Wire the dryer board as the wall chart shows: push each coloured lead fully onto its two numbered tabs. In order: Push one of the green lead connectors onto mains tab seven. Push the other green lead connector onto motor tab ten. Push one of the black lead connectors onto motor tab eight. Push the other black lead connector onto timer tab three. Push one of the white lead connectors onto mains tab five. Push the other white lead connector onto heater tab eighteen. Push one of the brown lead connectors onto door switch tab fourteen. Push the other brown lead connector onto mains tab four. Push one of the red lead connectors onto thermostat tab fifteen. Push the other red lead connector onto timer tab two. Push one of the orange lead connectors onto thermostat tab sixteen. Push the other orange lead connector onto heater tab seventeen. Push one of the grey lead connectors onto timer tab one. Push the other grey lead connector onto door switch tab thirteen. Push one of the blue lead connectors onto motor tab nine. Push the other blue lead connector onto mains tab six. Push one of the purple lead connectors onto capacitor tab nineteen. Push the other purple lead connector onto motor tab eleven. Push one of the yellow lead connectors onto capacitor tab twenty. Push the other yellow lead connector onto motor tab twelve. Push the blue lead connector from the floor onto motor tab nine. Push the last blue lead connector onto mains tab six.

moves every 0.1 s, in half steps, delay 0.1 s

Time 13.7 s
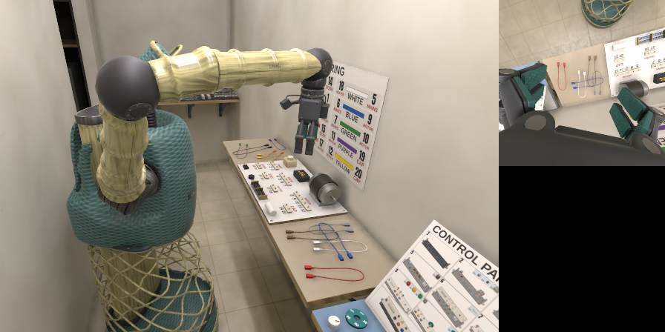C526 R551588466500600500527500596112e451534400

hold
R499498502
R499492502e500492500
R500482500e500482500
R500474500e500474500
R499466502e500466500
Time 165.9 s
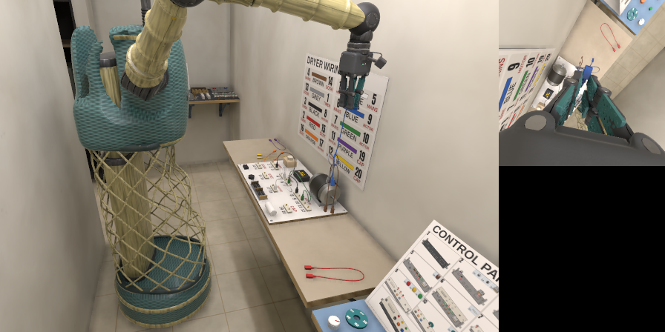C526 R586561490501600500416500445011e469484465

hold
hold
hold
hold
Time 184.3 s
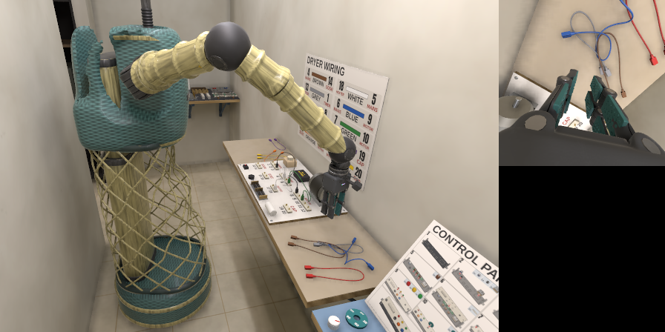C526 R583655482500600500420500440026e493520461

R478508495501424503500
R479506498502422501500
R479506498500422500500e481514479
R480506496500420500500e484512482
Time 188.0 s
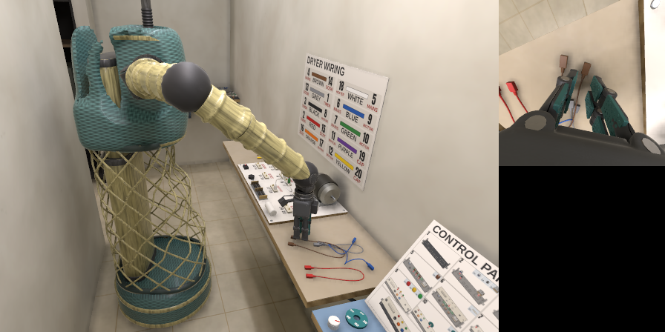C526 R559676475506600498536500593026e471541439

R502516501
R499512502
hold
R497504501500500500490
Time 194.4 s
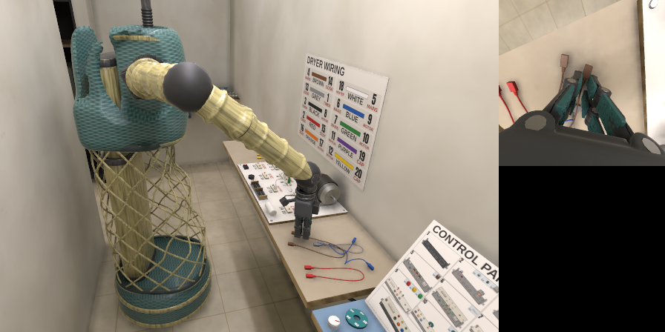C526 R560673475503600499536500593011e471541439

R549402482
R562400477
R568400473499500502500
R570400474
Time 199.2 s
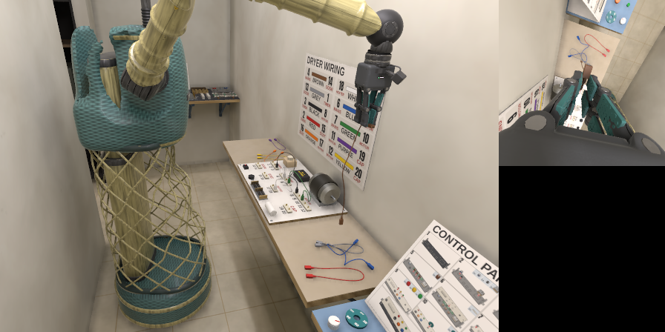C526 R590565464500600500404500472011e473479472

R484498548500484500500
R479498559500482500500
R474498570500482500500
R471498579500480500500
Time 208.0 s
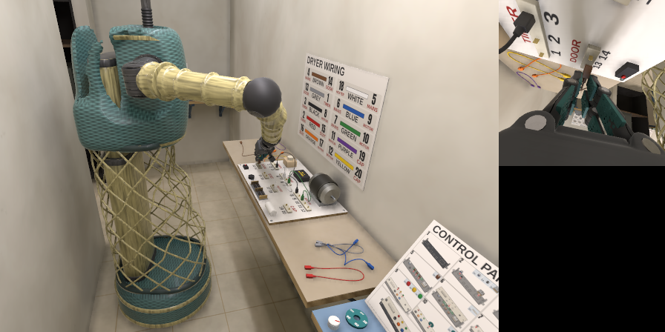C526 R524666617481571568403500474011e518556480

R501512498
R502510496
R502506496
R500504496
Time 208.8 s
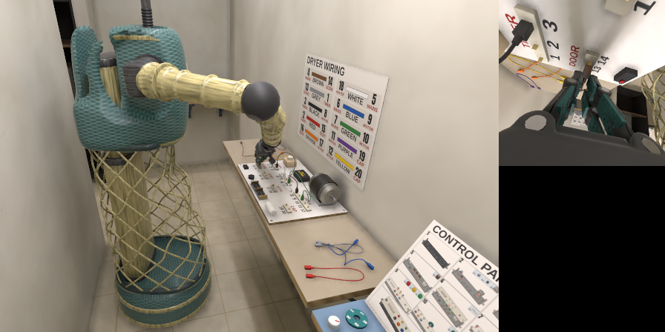C526 R524667616481570569404500474012e517559479

R504500486
R504502486
R503502488
R503504488
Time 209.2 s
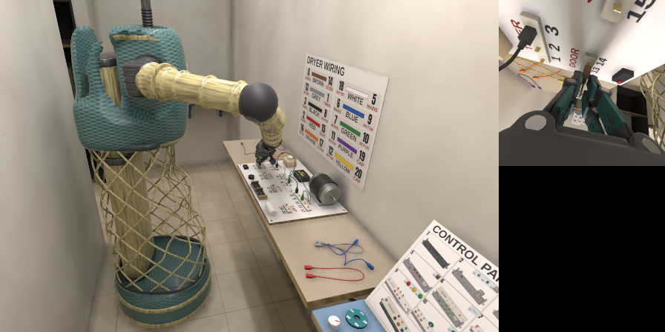C526 R525667614481570569403500474012e515559477

R502504490
R501504492
hold
hold
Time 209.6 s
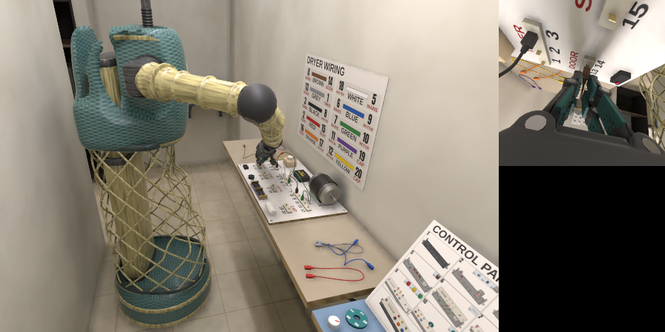C526 R525667612481570569403500474012e514560475

hold
R501504498498500499494
R501504498498500499494
R501504498498500499494
hold
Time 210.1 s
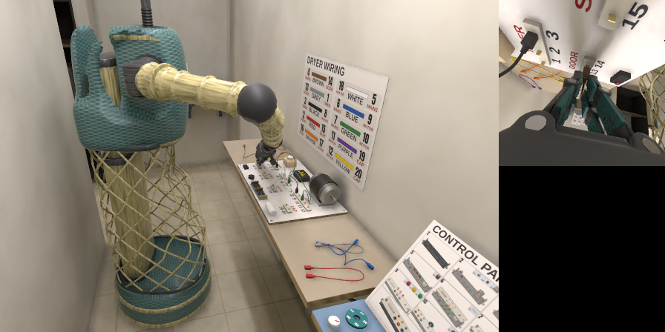C526 R525667612481570569403500474011e514559475

R500504500496500498500
R499504502490500498500
R499506502488500497500
R499510502
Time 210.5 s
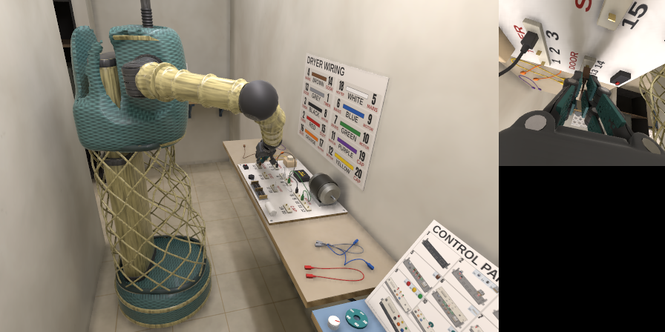C526 R525667613482572567403500474011e516556478

R500514500
R500518500
R499522502
R499522502
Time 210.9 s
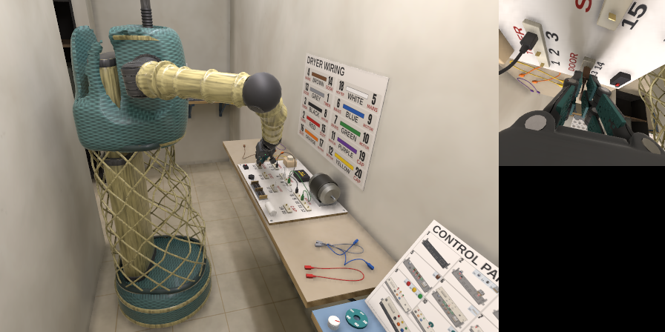C526 R525668613483574565403500474011e518553481

R499522502
R498526504
R502502501
hold
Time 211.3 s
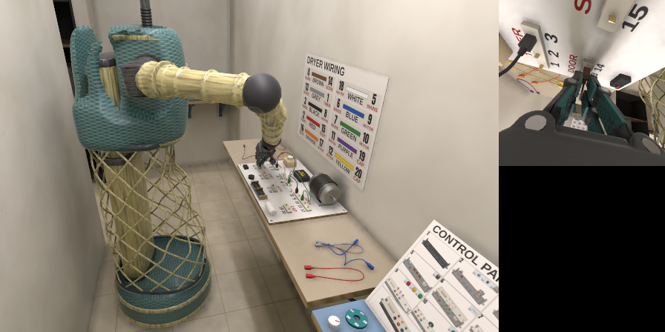C526 R525669613483574565403501474011e518554481

R500500500
R500500500
hold
hold
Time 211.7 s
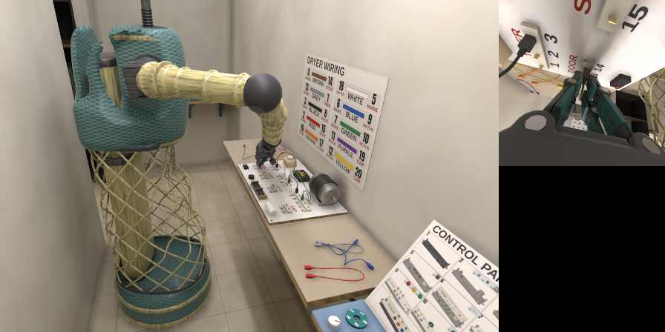C526 R525669613483574565403500474011e518553481

hold
R500498500498500499500
hold
hold
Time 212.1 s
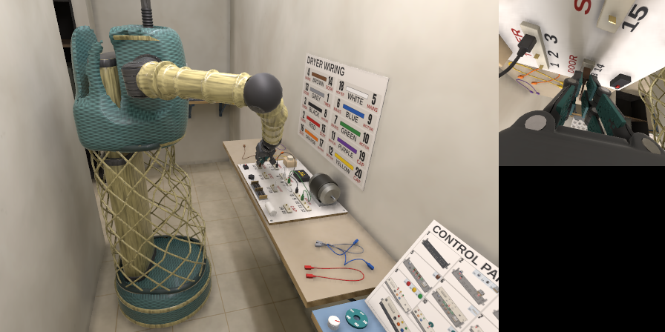C526 R525669613482574564403500474011e518553482

hold
R500496500
hold
hold
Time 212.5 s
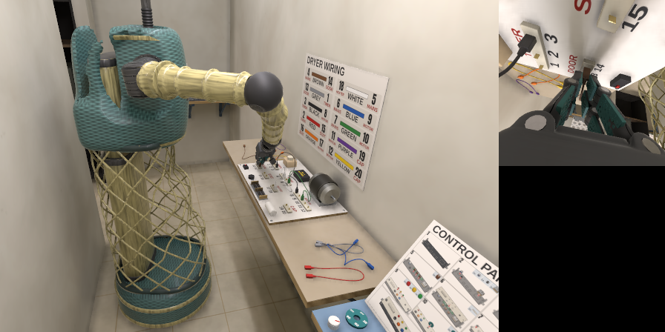C526 R525669613482575564403500474011e518552482

R500500500
hold
hold
hold
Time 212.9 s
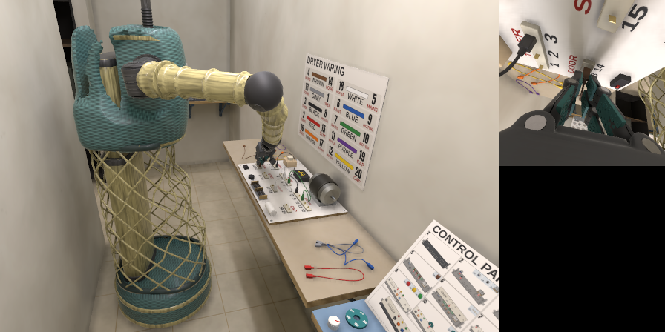C526 R525669613483575564403500474011e519552482

R500500500500500500515
hold
hold
hold
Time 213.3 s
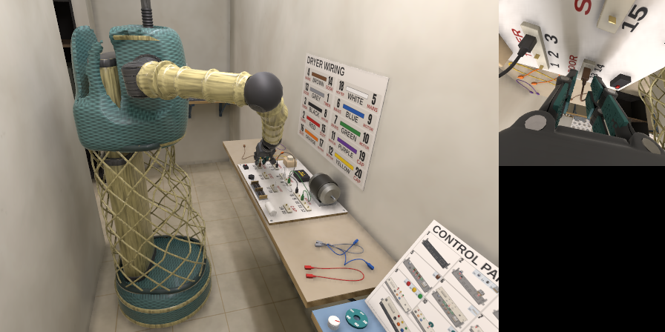C526 R525669613482575564403500474026e518553482

R498494504498498499500
R498480506496492498500
R495460511493484497500
R493436521485470494500
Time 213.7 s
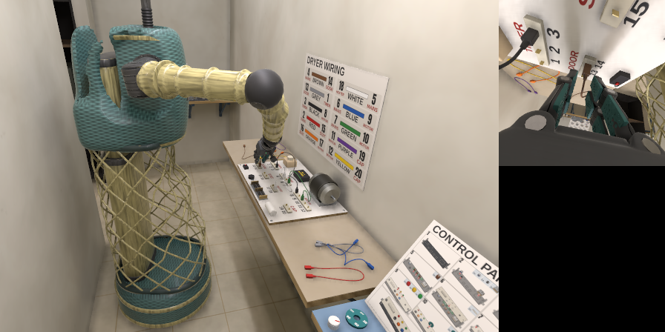C526 R525666614480576562405500470026e519551483

R489428535480454491500
R485442550481438489500
R482466558483426488500
R481484559486422487500
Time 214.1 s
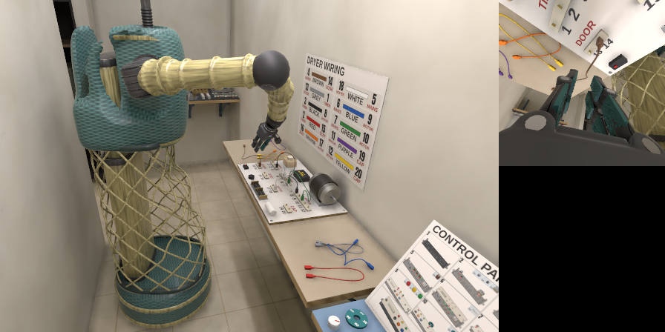C526 R522653622467585542423501437026e524539495

R483494560488422486500
R482500562491422485500
R482504562496422485500
R482506562497422486500
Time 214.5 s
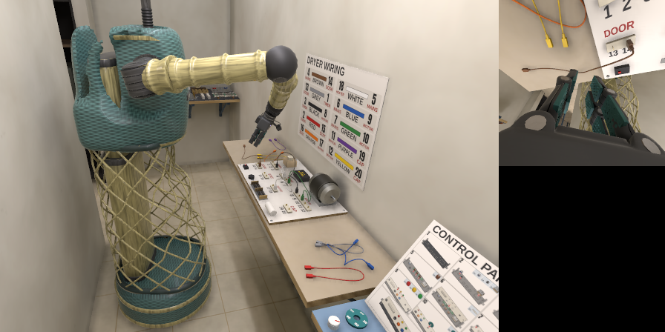C526 R519652635460591513471500404026e533538521

R485506561498424484500
R485506561501424483500
R485504561503424484500
R484504563506422485500
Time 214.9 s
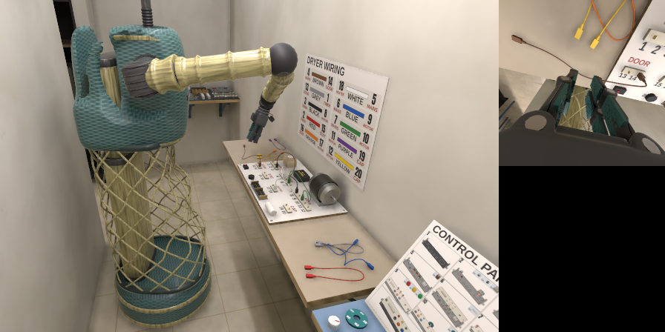C526 R516653648470595492528500404026e536538546

R485504561508424486500
R485506561510424487500
R485506561511424490500
R484506563513424490500
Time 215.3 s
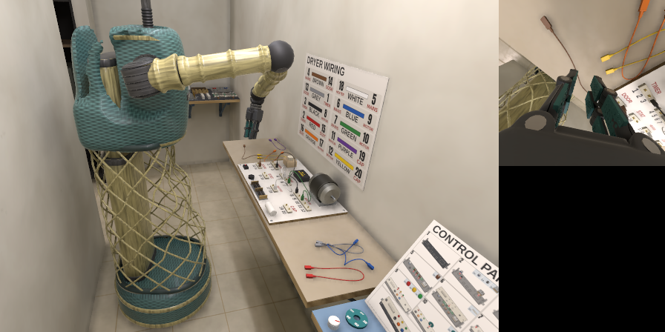C526 R513655661487598485577500436026e536538565

R485510561514424493500
R484518556513422495500
R488528549512426497500
R491546535509434499500
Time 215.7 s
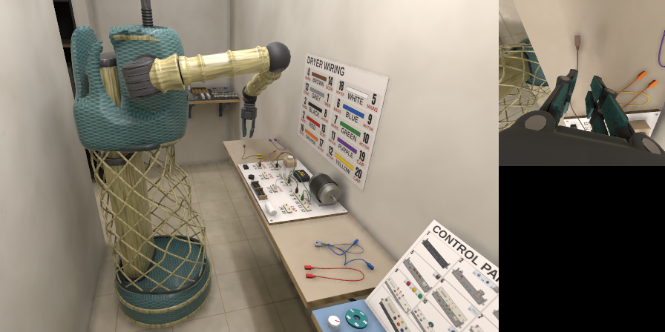C526 R509658674499599490599500488026e534540577

R496556520506446501500
R498548506504464502500
R499532502502478501500
R500514500
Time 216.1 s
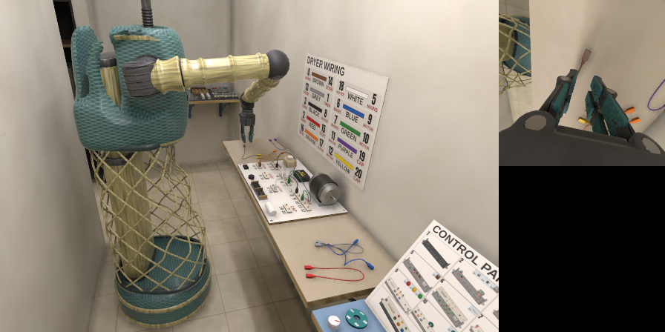C526 R508668678501600494597501524026e534548582

R498504499
hold
hold
R493514506500510500500
